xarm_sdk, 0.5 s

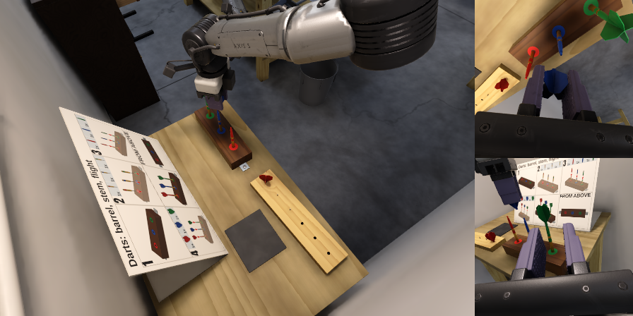R 425 -46 158, 83 54 15, 55 -84 0, 24. L 518 135 186, 0 -1 -100, -73 -69 1, 25. Camera 687 592 702, -21 -47 -86, -86 50 -6
right.set_servo_cartesian([425.5, -45.6, 158.1, 1.0, -81.3, -147.7])
right.set_gripper_position(220)
left.set_servo_cartesian([518.5, 135.0, 186.3, 179.7, -0.2, -46.6])
left.set_gripper_position(223)

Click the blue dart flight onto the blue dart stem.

right.set_servo_cartesian([424.9, -45.4, 156.6, 1.0, -81.4, -147.6])
left.set_servo_cartesian([518.8, 122.4, 170.6, 179.7, 0.0, -43.2])
left.set_gripper_position(196)
